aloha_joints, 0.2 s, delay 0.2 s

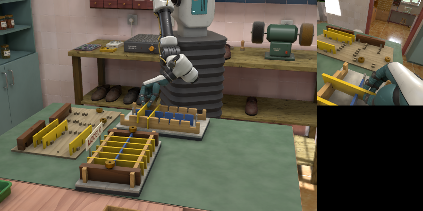R joints 26 1 66 -48 -93 126, 511 -387 83, 34 -30 -89, -51 -85 9, 0, tips 15 41 124, 24 56 125, 6 56 125, -10 38 59, -21 39 54. Torso joints 442. Base. Camera 2041 -749 640, -91 24 -34, 26 97 0
[0.461, 0.020, 1.158, -0.840, -1.630, 2.195, 0.00, 0.015, 0.041, 0.124, 0.024, 0.056, 0.125, 0.006, 0.056, 0.125, -0.010, 0.038, 0.059, -0.021, 0.039, 0.054, 0.442, 0.000, 0.000, 0.000]

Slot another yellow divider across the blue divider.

[0.444, 0.031, 1.166, -0.791, -1.610, 2.215, 0.00, 0.018, 0.066, 0.113, 0.022, 0.045, 0.120, 0.005, 0.044, 0.118, -0.010, 0.038, 0.058, -0.021, 0.039, 0.054, 0.441, 0.000, 0.000, 0.000]
